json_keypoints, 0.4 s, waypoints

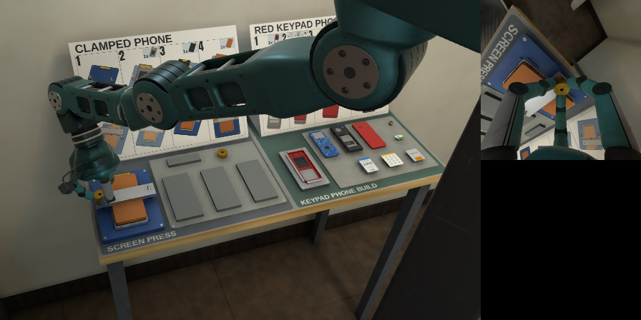R 553 135 44, 10 -3 -99, 99 -9 10, 22, tips 0 -18 151, 17 10 152, -17 10 152. Base. Camera -152 439 818, 51 -54 -67, -68 -73 7
{"arm": {"points": [540.8, 138.6, 163.0, 531.7, 136.9, 41.5, 573.4, 133.2, 45.8], "thumb": [0.0, -18.1, 151.3], "index": [17.3, 10.0, 151.9], "middle": [-17.2, 9.9, 152.4]}, "base": [0.0, 0.0, 0.000]}

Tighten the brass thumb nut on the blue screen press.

{"arm": {"points": [547.0, 149.9, 164.8, 545.9, 152.0, 44.0, 558.8, 127.5, 46.7], "thumb": [0.0, -11.1, 148.2], "index": [5.3, 3.0, 146.0], "middle": [-2.7, 1.2, 144.6]}, "base": [-0.1, 0.0, 0.001]}
